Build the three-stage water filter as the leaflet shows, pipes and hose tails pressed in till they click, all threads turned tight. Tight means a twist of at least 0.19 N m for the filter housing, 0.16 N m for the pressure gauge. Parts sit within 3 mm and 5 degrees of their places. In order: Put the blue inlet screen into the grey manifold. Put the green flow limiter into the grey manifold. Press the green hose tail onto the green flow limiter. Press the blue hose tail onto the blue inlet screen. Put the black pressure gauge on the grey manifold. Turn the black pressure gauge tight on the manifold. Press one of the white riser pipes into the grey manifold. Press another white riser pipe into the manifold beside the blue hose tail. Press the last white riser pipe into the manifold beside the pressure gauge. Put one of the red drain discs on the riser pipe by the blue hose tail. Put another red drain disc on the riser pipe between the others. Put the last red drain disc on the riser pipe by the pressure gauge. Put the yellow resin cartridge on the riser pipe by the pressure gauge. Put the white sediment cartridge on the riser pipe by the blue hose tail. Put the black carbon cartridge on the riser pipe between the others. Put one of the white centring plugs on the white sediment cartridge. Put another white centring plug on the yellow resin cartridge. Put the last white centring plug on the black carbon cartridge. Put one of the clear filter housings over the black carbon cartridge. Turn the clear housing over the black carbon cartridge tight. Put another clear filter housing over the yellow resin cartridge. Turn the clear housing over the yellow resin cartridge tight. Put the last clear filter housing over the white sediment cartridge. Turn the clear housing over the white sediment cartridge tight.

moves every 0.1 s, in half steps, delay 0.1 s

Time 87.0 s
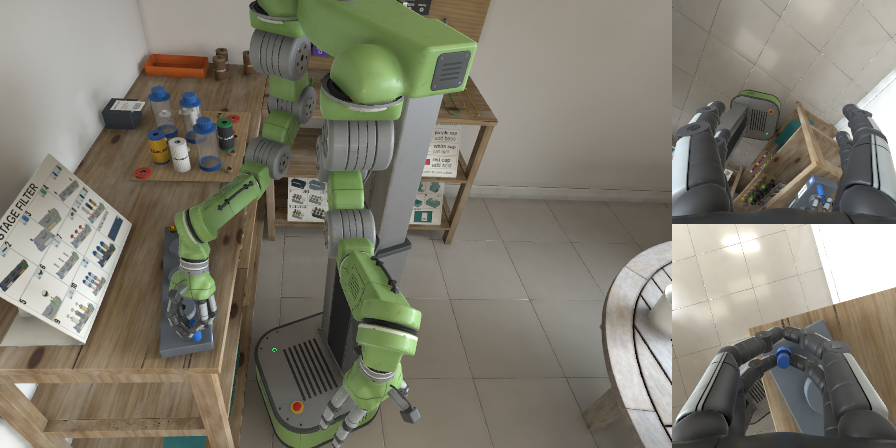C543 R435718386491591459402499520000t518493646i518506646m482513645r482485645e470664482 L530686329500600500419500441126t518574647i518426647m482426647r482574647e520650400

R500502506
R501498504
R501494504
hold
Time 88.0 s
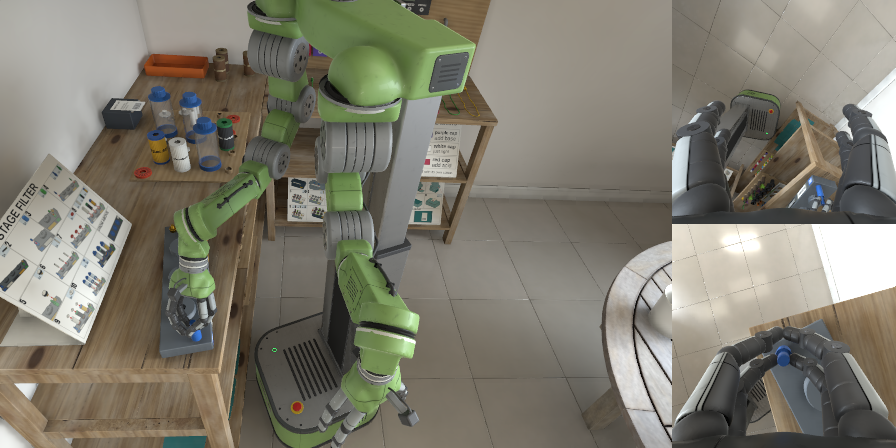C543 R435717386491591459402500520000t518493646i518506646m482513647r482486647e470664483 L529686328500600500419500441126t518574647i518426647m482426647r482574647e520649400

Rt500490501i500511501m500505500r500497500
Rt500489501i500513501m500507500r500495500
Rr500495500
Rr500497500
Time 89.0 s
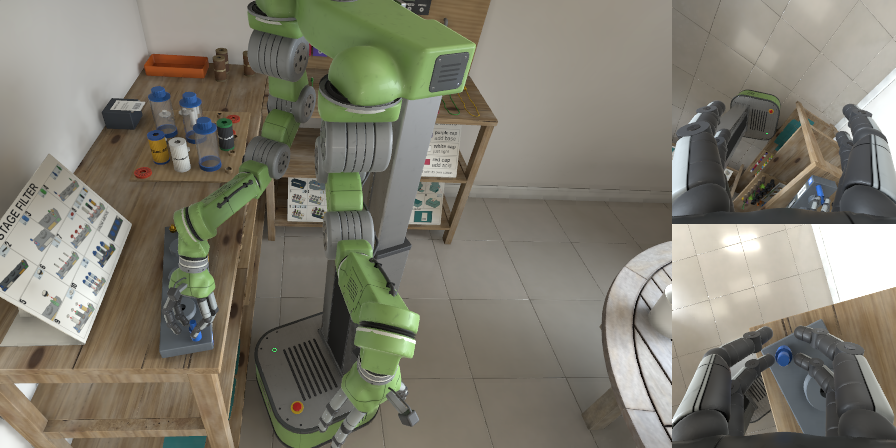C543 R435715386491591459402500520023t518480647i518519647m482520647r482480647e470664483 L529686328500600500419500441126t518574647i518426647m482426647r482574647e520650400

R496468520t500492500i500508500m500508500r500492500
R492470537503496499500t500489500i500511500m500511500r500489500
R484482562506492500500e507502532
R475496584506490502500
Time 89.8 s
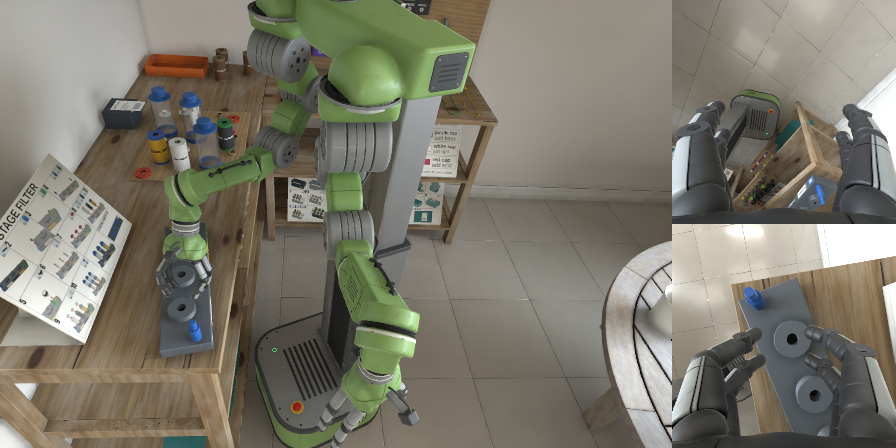C543 R425712413493593463400496509046t518469647i518531647m482531647r482469647e475664498 L529686329500600500419500441126t518574647i518426647m482426647r482574647e520650400

R463512581508494502500
R466510571508494502500
R472508558508494502500
R479506544506494502500
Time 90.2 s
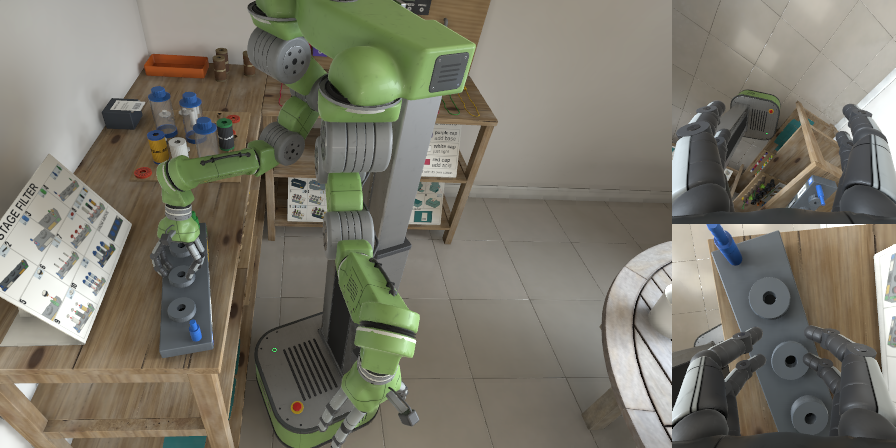C543 R418714427493594466400495504046t518469647i518531647m482531647r482469647e478664501 L529686329500600500419500441126t518574647i518426647m482426647r482574647e520650400

R486504529504496501500
R491502520
hold
hold
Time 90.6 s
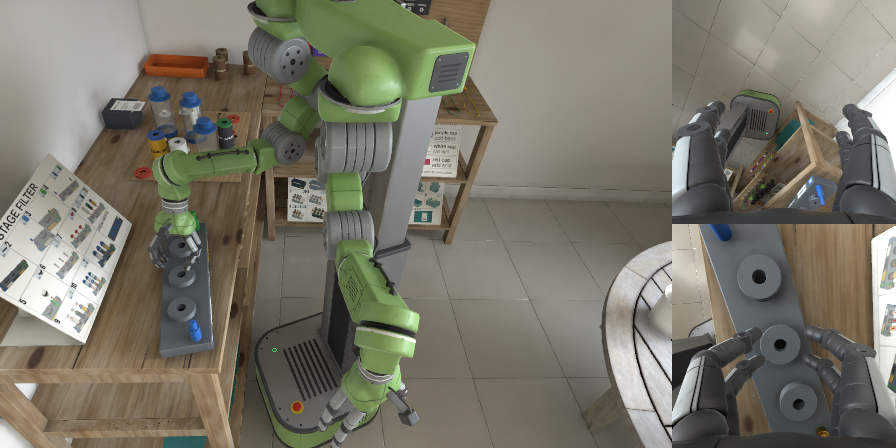C543 R415715433494595468400494502046t518469647i518531647m482531647r482469647e479663501 L529686329500600500419500441126t518574647i518426647m482426647r482574647e520650400

hold
R501500503 B499496500
B495484499
B490469497
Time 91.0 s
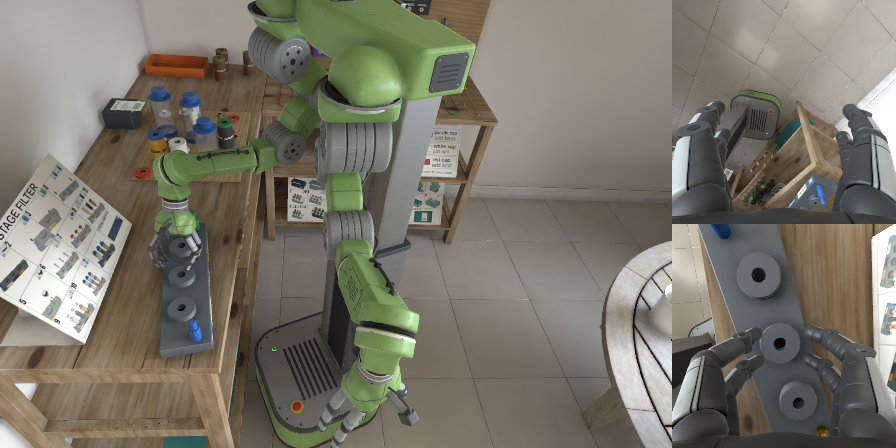C543 R415715433493595469400494502046t518469647i518531647m482531647r482469647e478663502 L529687329500600501419500441126t518574647i518426647m482426647r482574647e520650401

B486459496
B485456496
B487460497
B491473498
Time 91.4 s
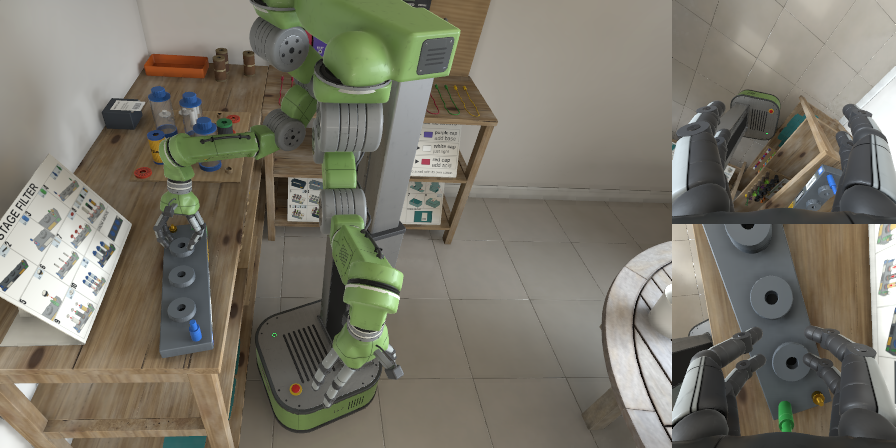C543 R412715458493594468400494503046t518469647i518531647m482531647r482469647e477663523 L525685352500600499419500442126t518574647i518426647m482426647r482574647e516650422

R501500484502498501500 B497489499
hold
hold
hold
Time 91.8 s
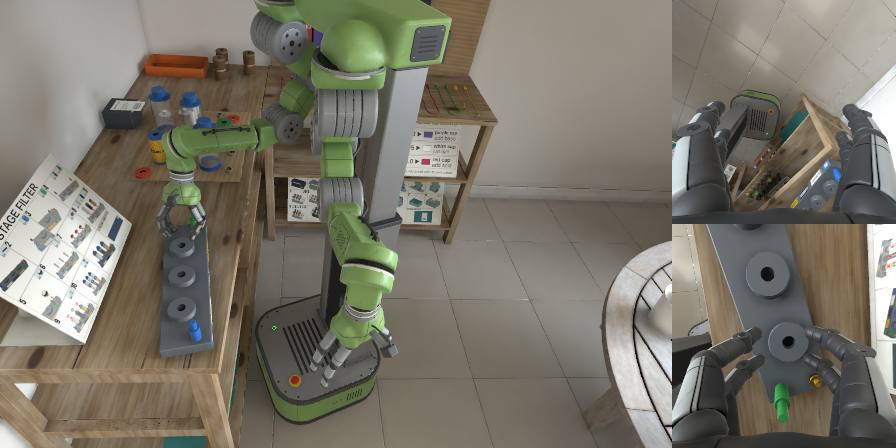C543 R412715459493595468400493502046t518469647i518531647m482531647r482469647e476663526 L525686353500600500419500442126t518574647i518426647m482426647r482574647e516650424

hold
hold
hold
hold
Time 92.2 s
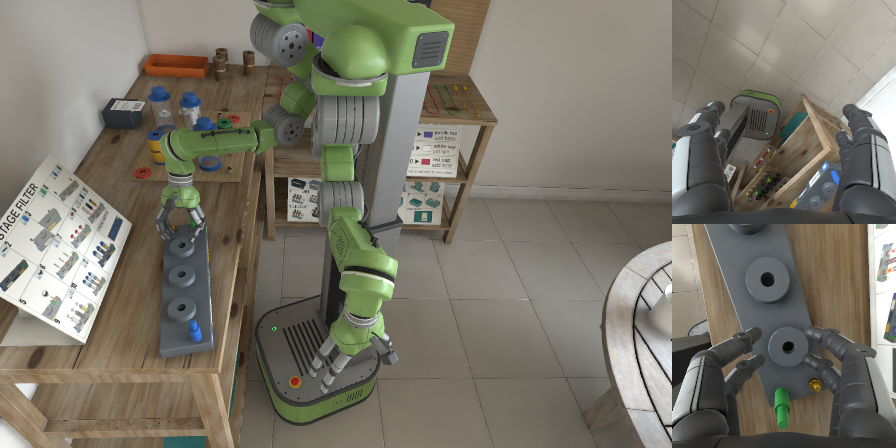C543 R411715459493595468400494503046t518469647i518531647m482531647r482469647e476663526 L524686353500600500419500442126t518574647i518426647m482426647r482574647e516650425

hold
R502500492
E497500
E479500
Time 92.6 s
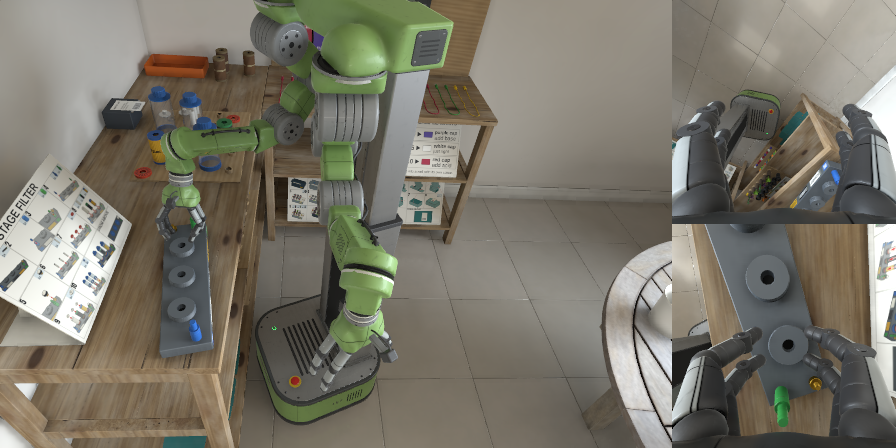C543 R412715458493595469400494503046t518469647i518531647m482531647r482469647e476663526 L524686353500600500419500442126t518574647i518426647m482426647r482574647e516650425

E451500
E425500
E416500
E429500
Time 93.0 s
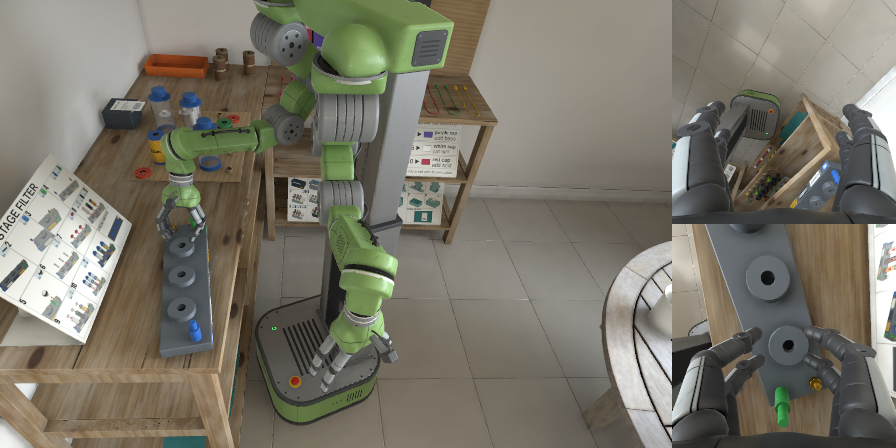C543 R412715459493595468400494503046t518469647i518531647m482531647r482469647e476663526 L524686353500600500419500442126t518574647i518426647m482426647r482574647e516650425

R500500500
hold
hold
hold
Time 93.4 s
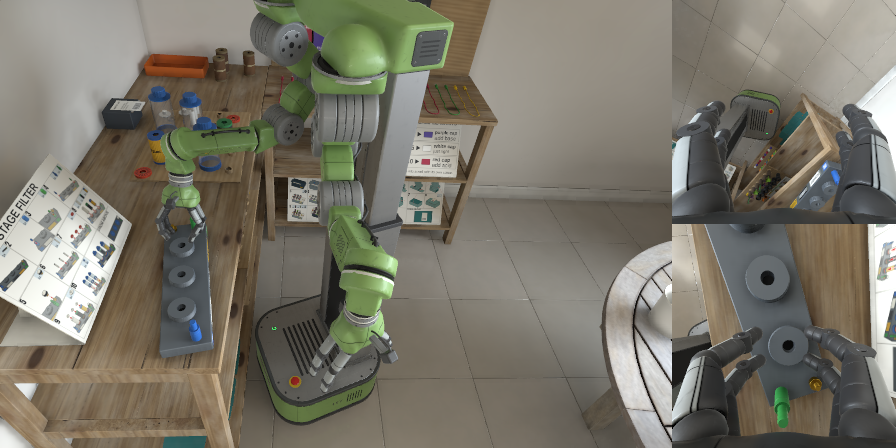C543 R411715458493595469400494503046t518469647i518531647m482531647r482469647e476663526 L524686353500600500419500442126t518574647i518426647m482426647r482574647e516650425

hold
hold
hold
R491496509502500500500
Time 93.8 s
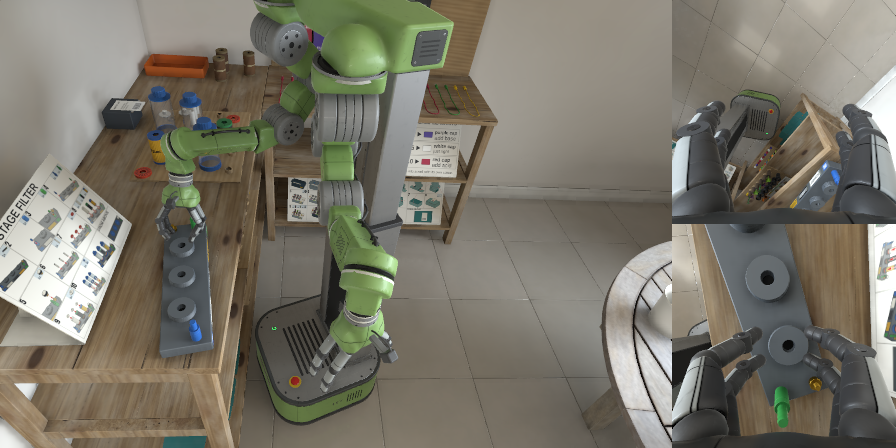C543 R411715459493595469400494503046t518469647i518531647m482531647r482469647e476663526 L524686353500600500419500442126t518574647i518426647m482426647r482574647e516650425

R476492521506498499500
R456484535512496499500
R437478549518496496500
R426476563520494496500
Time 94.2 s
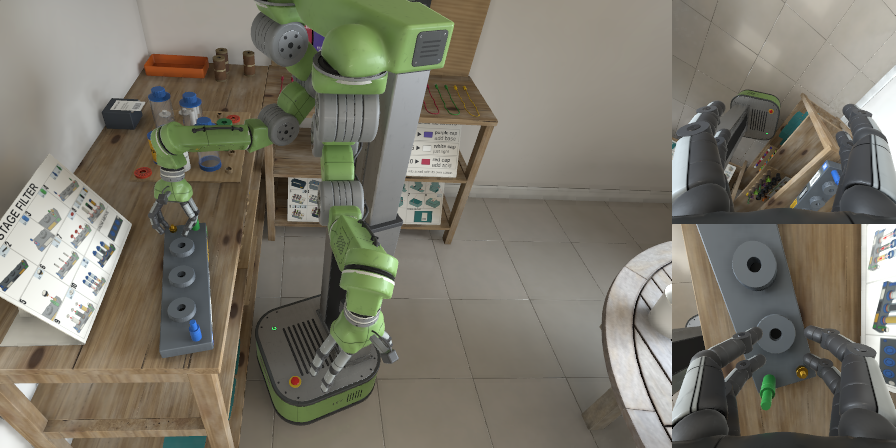C543 R402712466495597476400495500046t518469647i518531647m482531647r482469647e470662522 L525686353500600500419500442126t518574647i518426647m482426647r482574647e516650425

R423476569520492498500
R424476575520492498500
R426476577518492498500
R431478582516492496500
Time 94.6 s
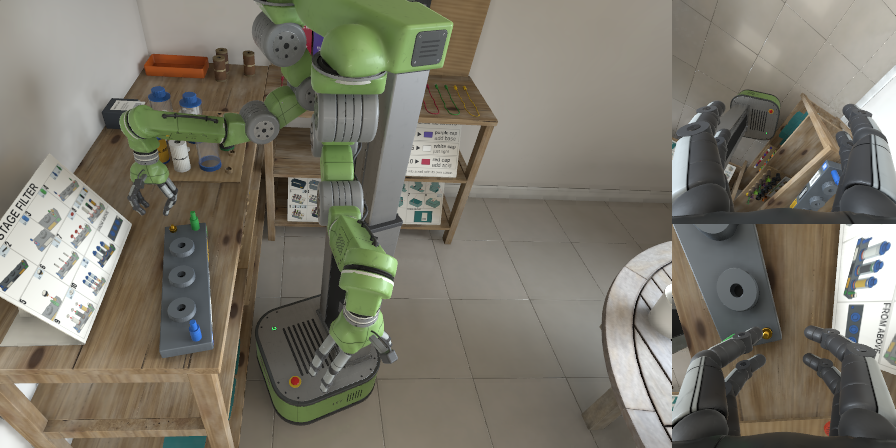C543 R385707481499599489400498493046t518469647i518531647m482531647r482469647e457657517 L524686353500600500419500442126t518574647i518426647m482426647r482574647e516650425

R435480586514492496500
R437480587512490499500
R440482589510490499500e445490510
R444484593508490497500e445492514
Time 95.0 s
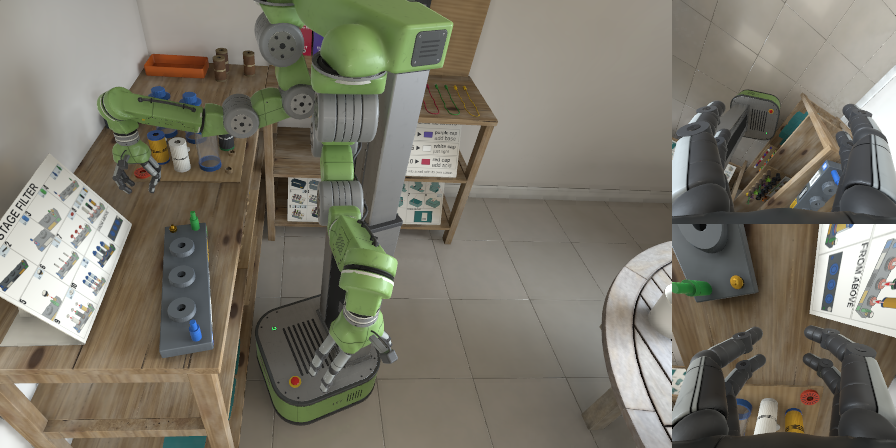C543 R371703500502600498401502486046t518469647i518531647m482531647r482469647e444654518 L524686353500600500419500442126t518574647i518426647m482426647r482574647e516650424

R448484594506488497500e448490518
R450484596506488497500e448488524
R453486598506488497500
R455488600504488500500
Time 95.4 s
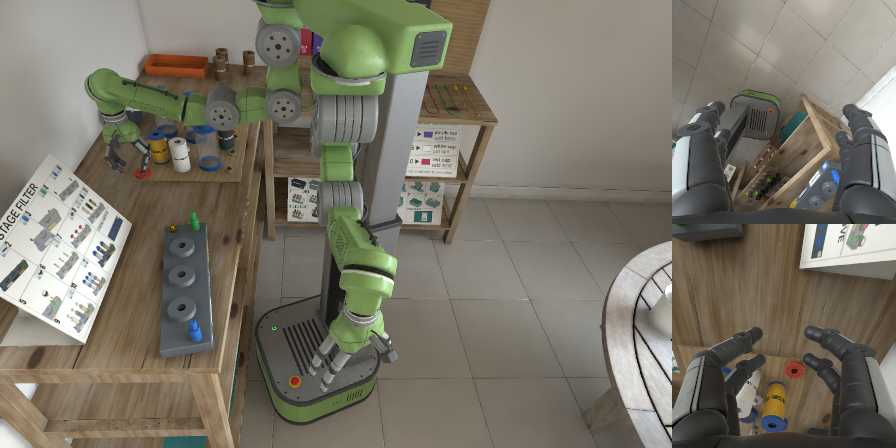C543 R361701519505600501403505478046t518469647i518531647m482531647r482469647e435652522 L524686353500600500419500442126t518574647i518426647m482426647r482574647e516650424

R459488601502488500500
R463488601500486500500
R465490602500486500500
R472494606500486500500
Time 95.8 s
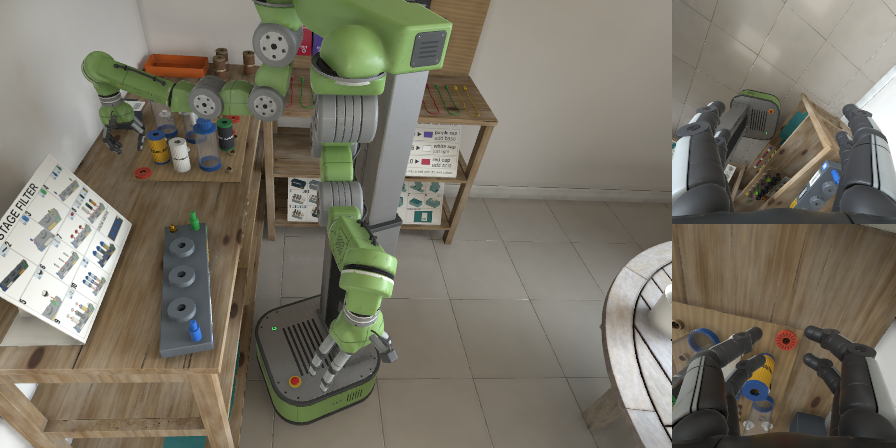C543 R352698541507600502405507469046t518469647i518531647m482531647r482469647e425648529 L524686353500600500419500442126t518574647i518426647m482426647r482574647e516650424

R478496607500486500500
R486502608500486502500e474498551
R494508607498486504500e484506552 Le500502498
R504514606499486506500
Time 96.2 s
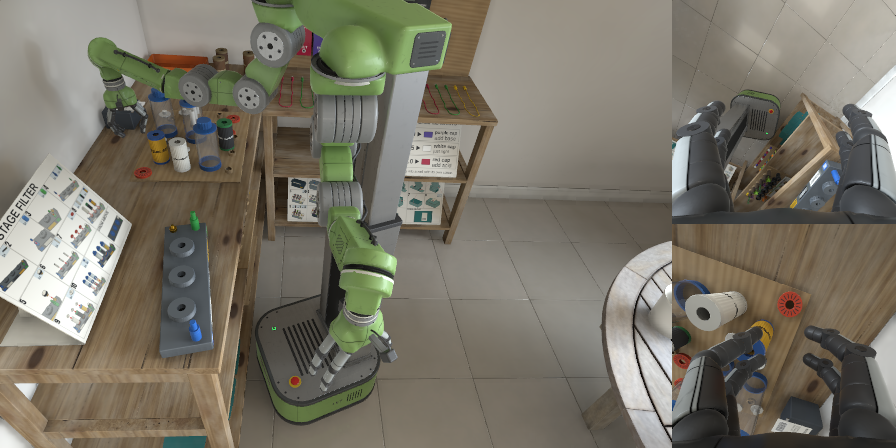C543 R347698564507600501409507459046t518469647i518531647m482531647r482469647e416645540 L524686353500600500419500442126t518574647i518426647m482426647r482574647e516650424

R514520605499486506500
R521536600499488506500
R524546592501488508500
R525558578501490508500
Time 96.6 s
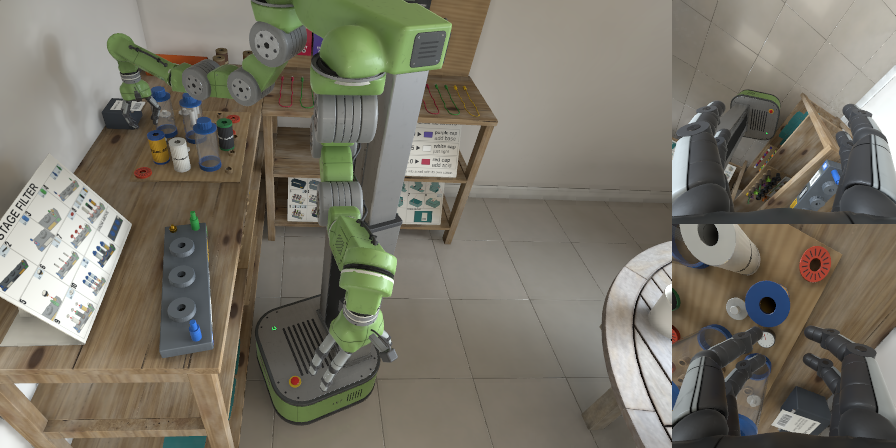C543 R350706589503600499414503449046t518469647i518531647m482531647r482469647e416647554 L524686353500600500419500442126t518574647i518426647m482426647r482574647e516650424

R523566560501492506500
R518564536502494504500
R510554517
R505538506
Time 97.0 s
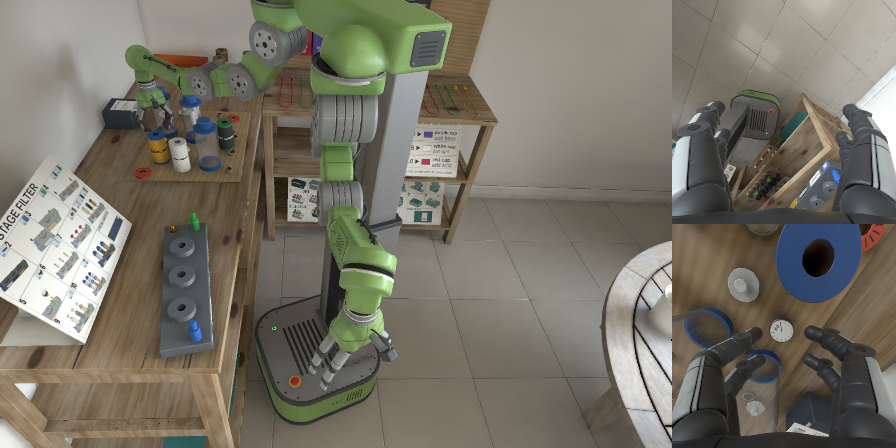C543 R353719599501600499416501445046t518469647i518531647m482531647r482469647e418650559 L524686353500600500419500442126t518574647i518426647m482426647r482574647e516650424

R502522500
R502510498500500502500
hold
R504500500500500502500
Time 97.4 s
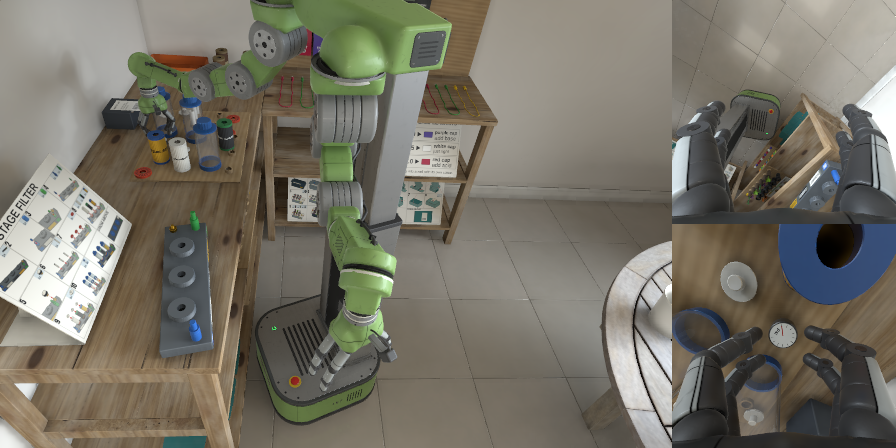C543 R353723599501600500416500445046t518469647i518531647m482531647r482469647e418651559 L524686353500600500419500442126t518574647i518426647m482426647r482574647e516650424

hold
hold
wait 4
R504498498
hold
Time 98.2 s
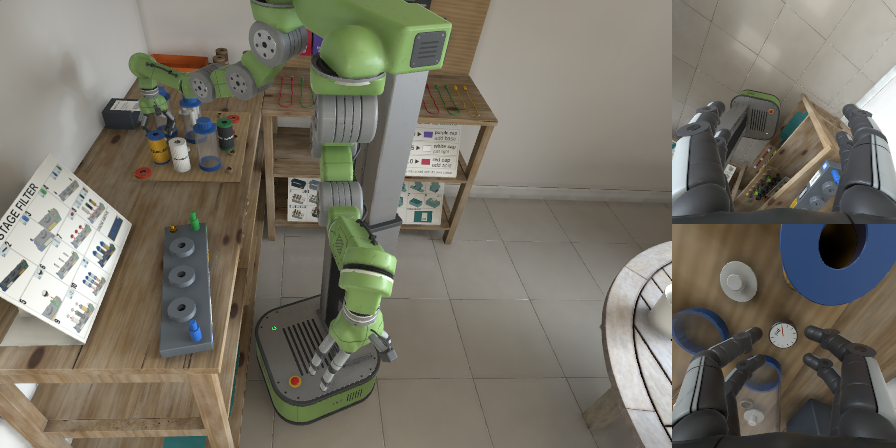C543 R353723599500600500416500445046t518469647i518531647m482531647r482469647e419651559 L524686353500600500419500442126t518574647i518426647m482426647r482574647e516650424

hold
hold
R504510498
R506522497
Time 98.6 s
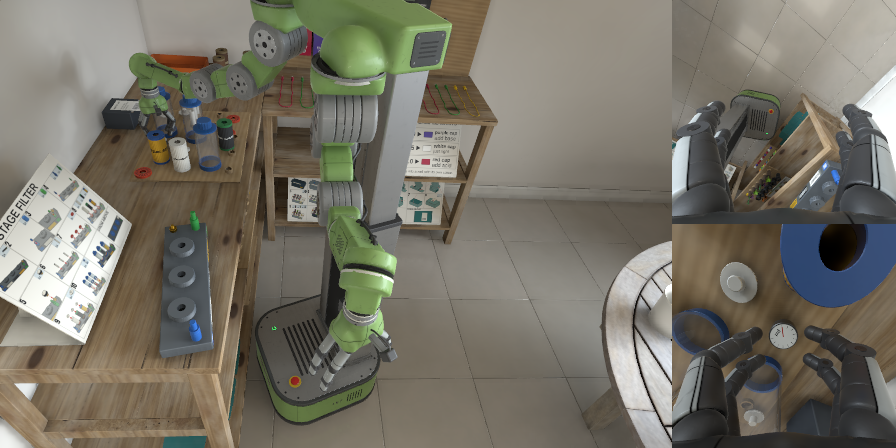C543 R353723599500600500416500445046t518469647i518531647m482531647r482469647e419651559 L524686353500600500419500442126t518574647i518426647m482426647r482574647e516650424

R506530497
R502532500t500501500m500499500r500501500
R502526498t500505499i500493499m500493499r500507499
R502514500t500502500i500498500m500498500r500502500
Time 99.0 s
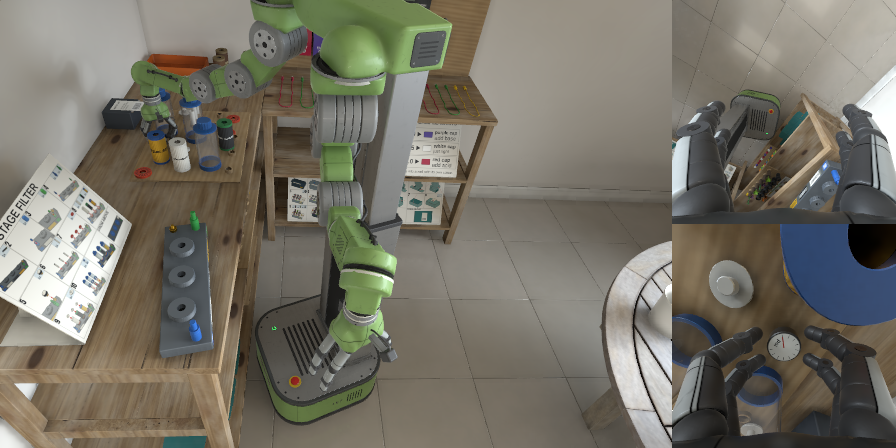C543 R354731598500600500416500445043t518470647i518530646m482529647r482471647e418652559 L524686353500600500419500442126t518574647i518426647m482426647r482574647e516650424

R502506500t500506499i500491498m500491498r500509498
R504500500t500499500i500502500m500502500r500498500
hold
Rt500502501i500500501m500499501r500501501
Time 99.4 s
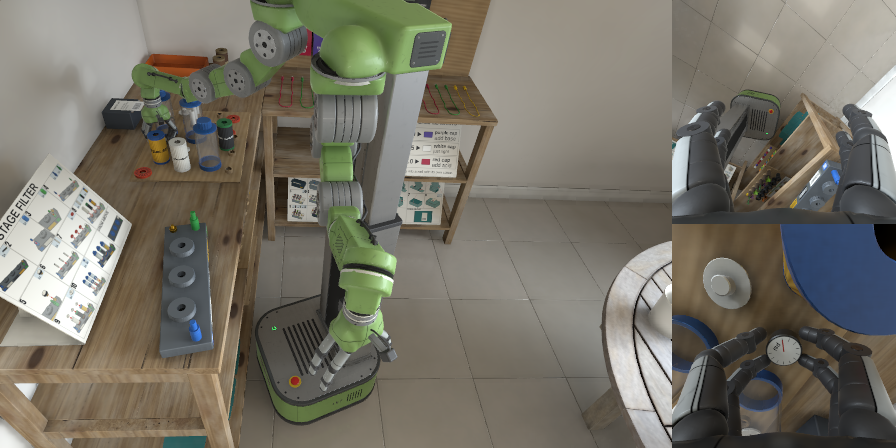C543 R354732598500600500416500445039t518472646i518527646m482527646r482473646e418652559 L524686353500600500419500442126t518574647i518426647m482426647r482574647e516650424

Rt500509501i500492501m500491501r500509501
Rt500512500i500489500m500489500r500511500
Rt500503499i500496499m500496499r500504499
Rt500506497i500491497m500490496r500510496
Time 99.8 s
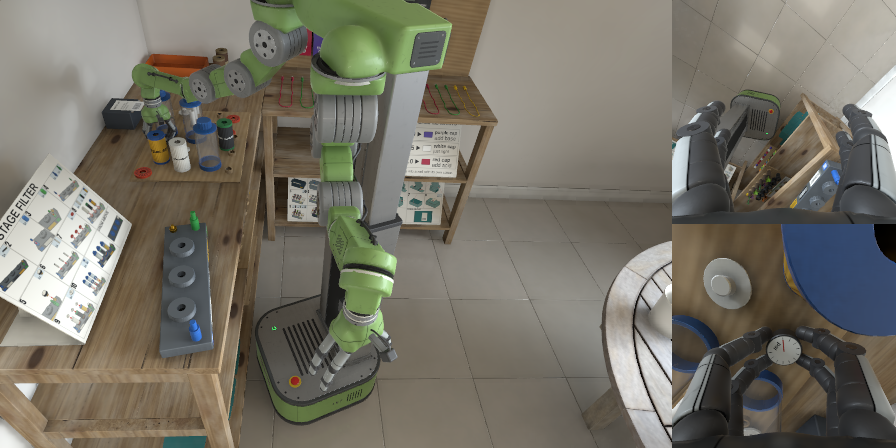C543 R354732598500600500416500445024t518481647i518520647m482521647r482479647e418652559 L524686353500600500419500442126t518574647i518426647m482426647r482574647e516650424

Rt500511495i500485494m500482493r500517493
Rt500513495i500482493m500479492r500520492
hold
Rr500519493
Rt500512496m500480492r500520492
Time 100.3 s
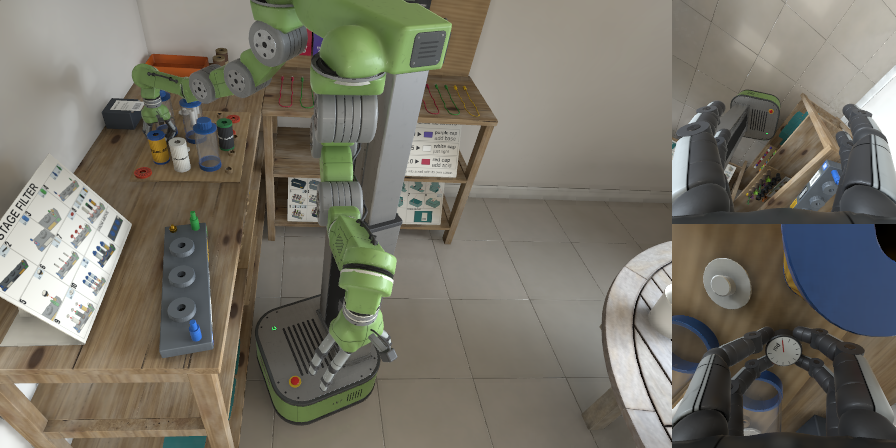C543 R354732598500600500416500445019t519483645i518518645m482519646r482481646e418652559 L524686353500600500419500442126t518574647i518426647m482426647r482574647e516650424

Ri500483494
R502496498t499512495i500482493m500479491r500521491
R500484498500498502500t499512495
R495470494500492502500
R479456478500474502500
R461446460500454502500
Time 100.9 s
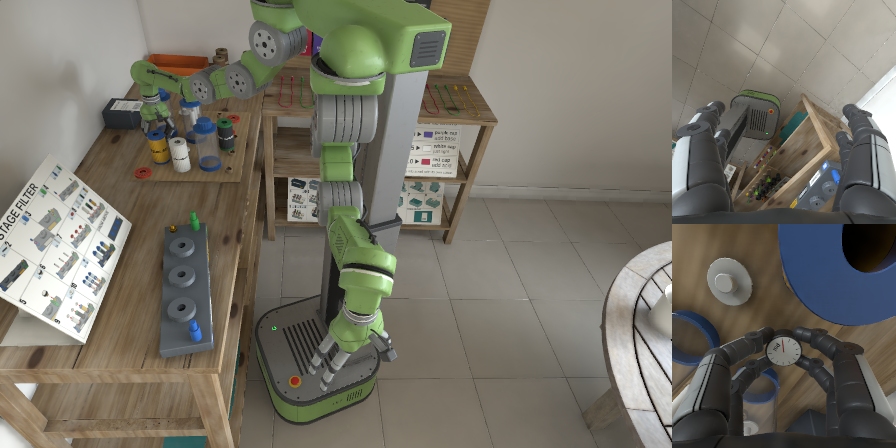C543 R351726596499600500422499438019t519483645i518518645m482519646r482481646e418652558 L524686353500600500419500442126t518574647i518426647m482426647r482574647e516650424

R452444445500438502500
R450446431502428502500
R459448420504426502500
R476450410504428502500
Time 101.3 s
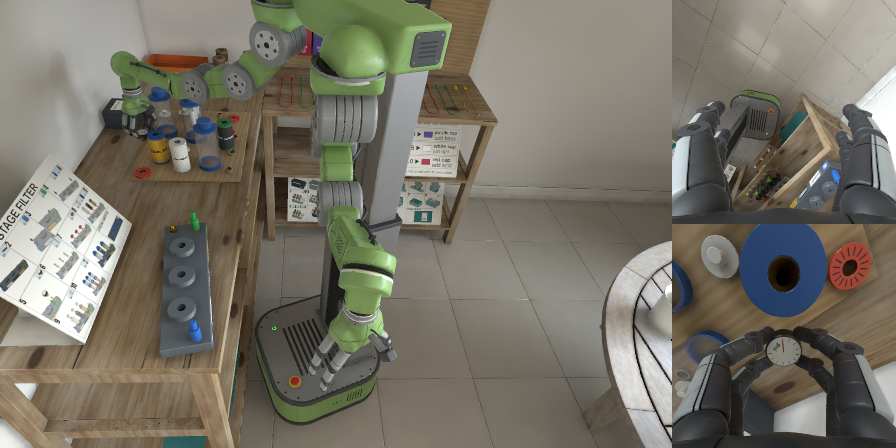C543 R341715582498600501463500407019t519483645i518518645m482519646r482481646e413650551 L524686353500600500419500442126t518574647i518426647m482426647r482574647e516650424

R494450406504434500500
R509454404506438497500
R523458403508440495500
R531464402508442495500
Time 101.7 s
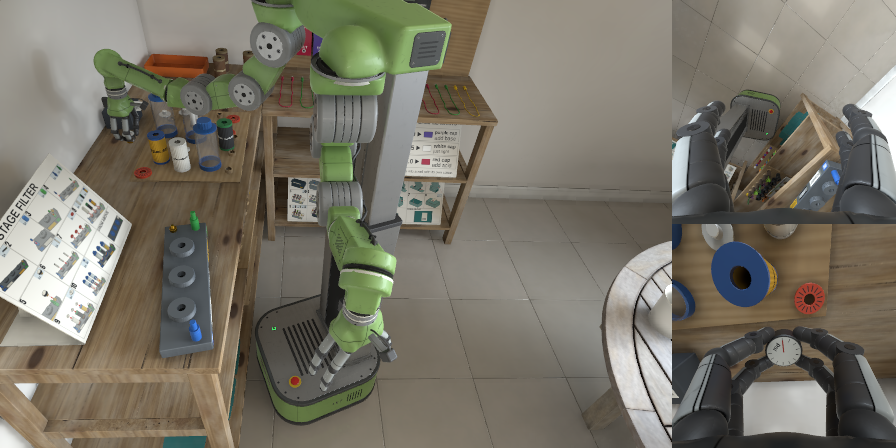C543 R341706564497600504505504400019t519483645i518518645m482519646r482481646e416653542 L524686353500600500419500442126t518574647i518426647m482426647r482574647e516650424

R535468401505442493500e529526451 Le500498500
R539474403505440491500
R544478405505434491500
R546482406503432490500
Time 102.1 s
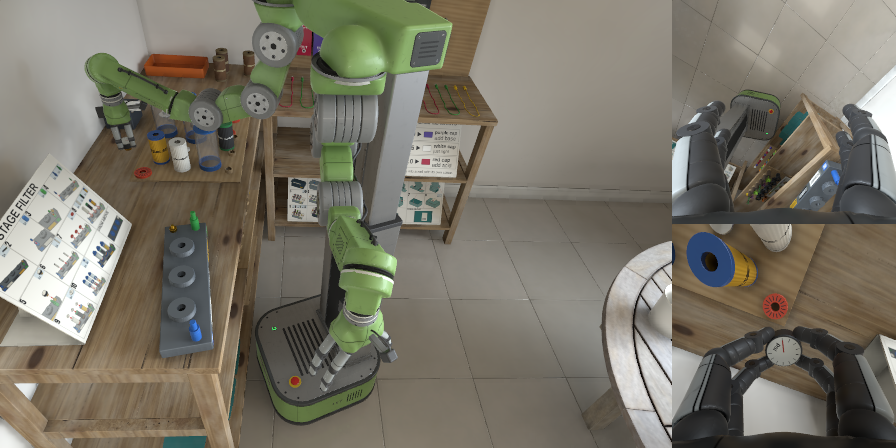C543 R350699540498600509555509417019t519483645i518518645m482519646r482481646e425659528 L524686353500600500419500442126t518574647i518426647m482426647r482574647e516650424

R548486406501430490500
R550490406501426490500
R552496408501424490500
R553500412499426488500
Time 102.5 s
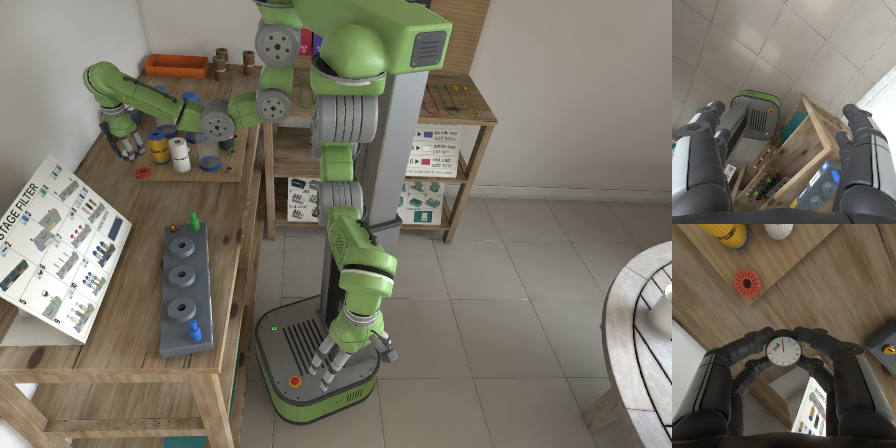C543 R359697522498599511588507453019t519483645i518518645m482519646r482481646e431661522 L524686353500600500419500442126t518574647i518426647m482426647r482574647e516650424

R557506415497426488500
R559510417497424490500
R564514420495426491500
R570520422493426491500
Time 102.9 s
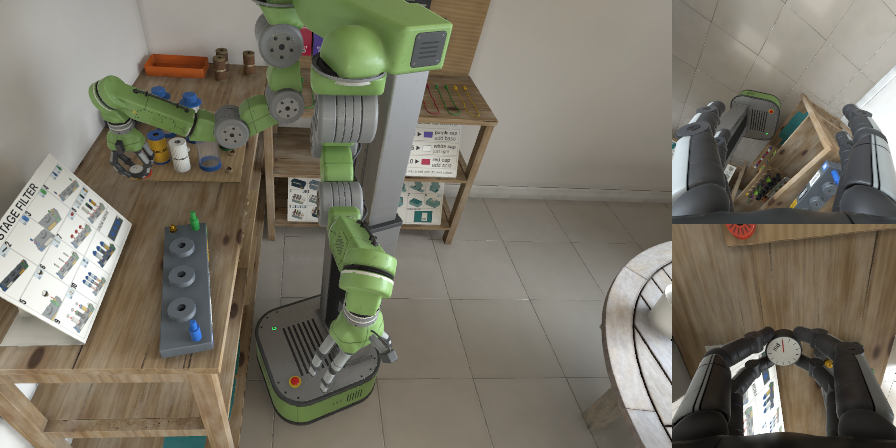C543 R371698503499600509600500508019t519483645i518518645m482519646r482481646e440662516 L524686353500600500419500442126t518574647i518426647m482426647r482574647e516650424

R572526426493428493500
R573532431491430495500
R570536438491436495500
R564540447492446497500
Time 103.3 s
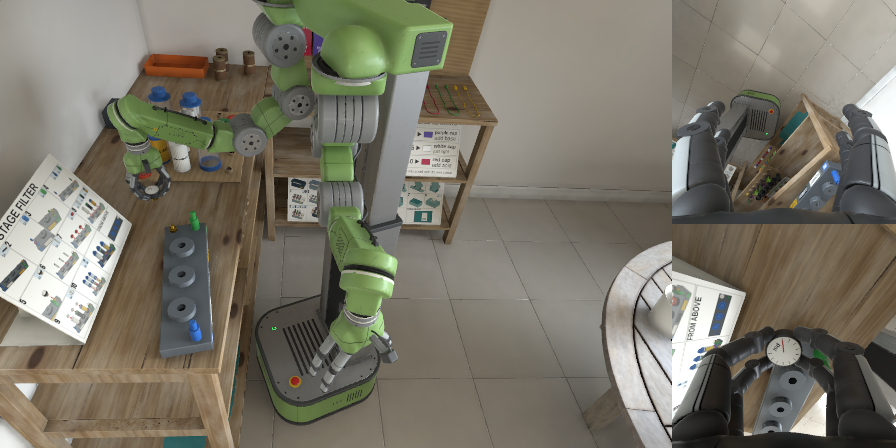C543 R389705485500600504577498563019t519483645i518518645m482519646r482481646e454669515 L524686353500600500419500442126t518574647i518426647m482426647r482574647e516650424

R552540462494458497500
R538538476494470499500
R521528488496484498500
R509520495
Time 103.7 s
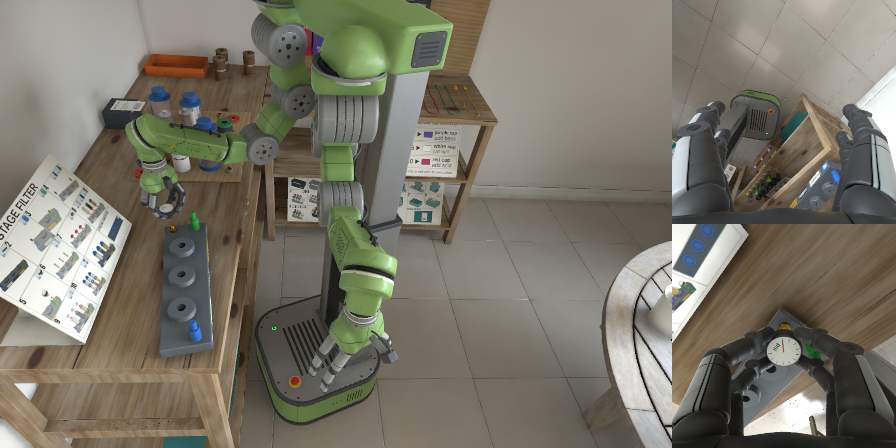C543 R397713479500600500560500580019t519483645i518518645m482519646r482481646e459676516 L524686353500600500419500442126t518574647i518426647m482426647r482574647e516650424

R504512500
R502508502498500500500
R502506502
hold
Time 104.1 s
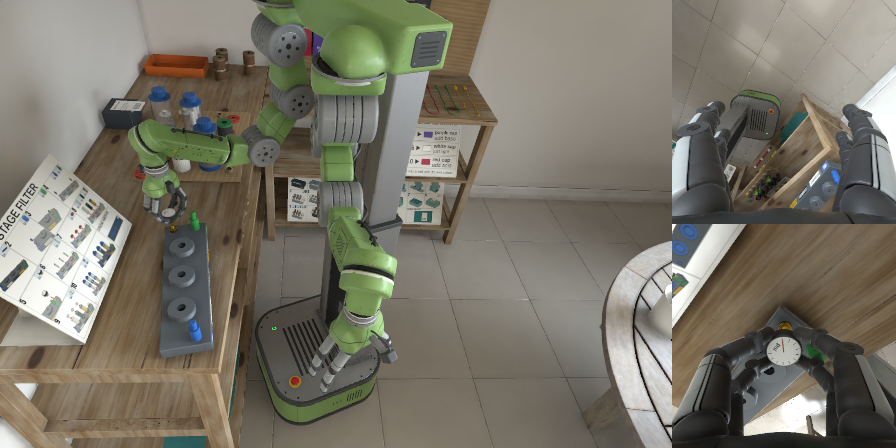C543 R397715478500600500560500580019t519483645i518518645m482519646r482481646e460677516 L524686353500600500419500442126t518574647i518426647m482426647r482574647e516650424

R502502502
Ri501482493m501478491r501521492
R500500502
R500500502
hold
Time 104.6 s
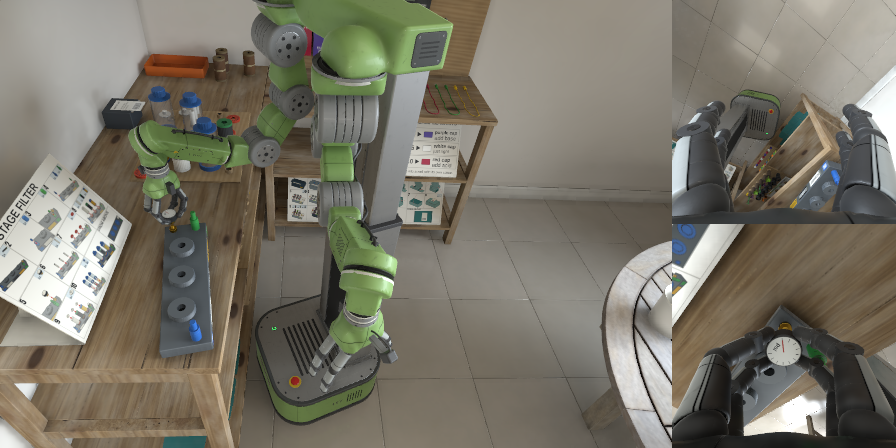C543 R397716478501600500560500580019t519483645i518518645m482519646r482481646e460677516 L524686353500600500419500442126t518574647i518426647m482426647r482574647e516650424

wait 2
Ri501482493m501478491r501521492
R502500504i501482493m501478491r501521492
R501500506i501482493m501478491r501521492
Ri501482493m501478491r501521492
Ri501482493m501478491r501521492
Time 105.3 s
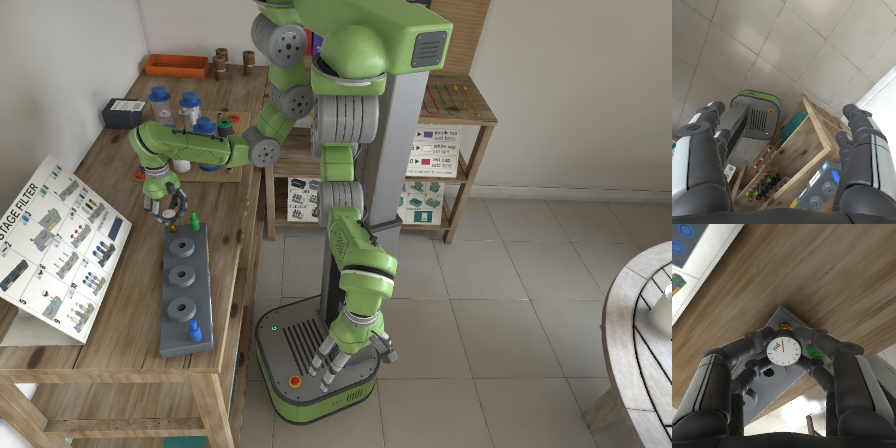C543 R397716479500600500560500580019t519483645i518518645m482519646r482481646e460677516 L524686353500600500419500442126t518574647i518426647m482426647r482574647e516650424

Ri501482493m501478491r501521492
Ri501482493m501478491r501521492
R502500502i501482493m501478491r501521492
R502508504i501482493m501478491r501521492
R500514504i501482493m501478491r501521492
R500514502i502482493m501478491r502521492
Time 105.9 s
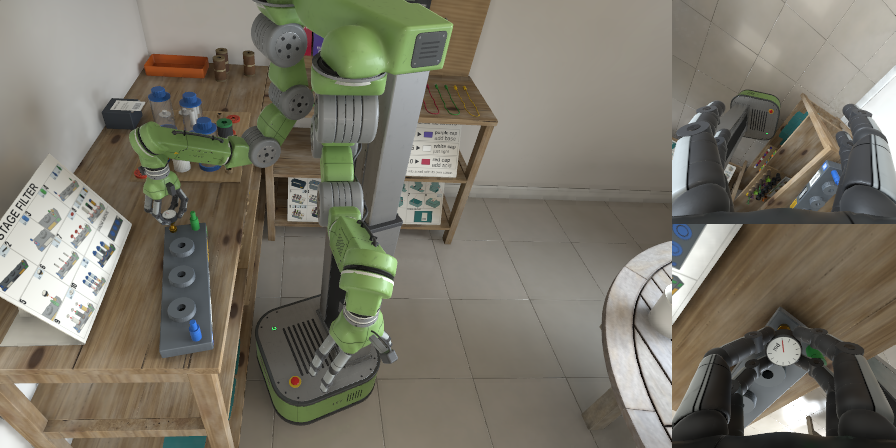C543 R397717479501600500560500580019t519483645i518518645m482519646r482481646e460678516 L524686353500600500419500442126t518574647i518426647m482426647r482574647e516650424

R500510502502500502500i502482493m502478491r502521492
R502510502i502482493m502478491r502521492
R502510502i502482493m502478491r502521492
R502510502498500500500i502482493m502478491r502521492
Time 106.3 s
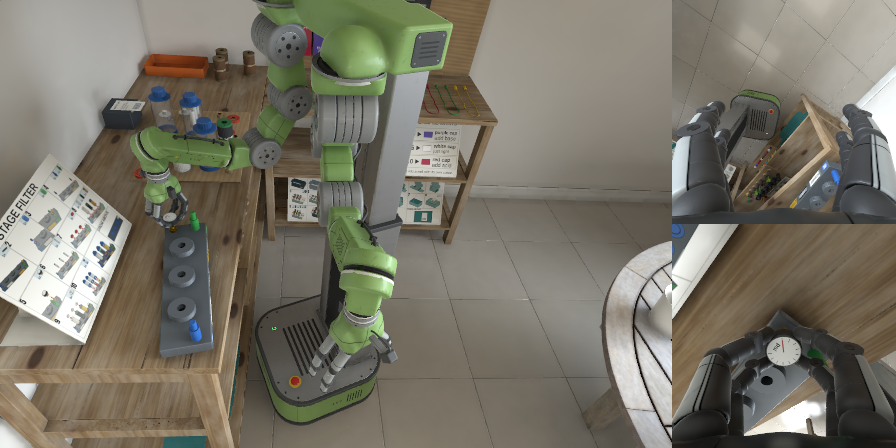C543 R397720479500600501560500580019t519483645i518518645m482519646r482481646e461679516 L524686353500600500419500442126t518574647i518426647m482426647r482574647e516650424

R502512502i502482493m502478491r502521492
Ri502482493m502479491r502521491
Ri502482493m502479491r502521491
Ri502482493m502479492r502521492
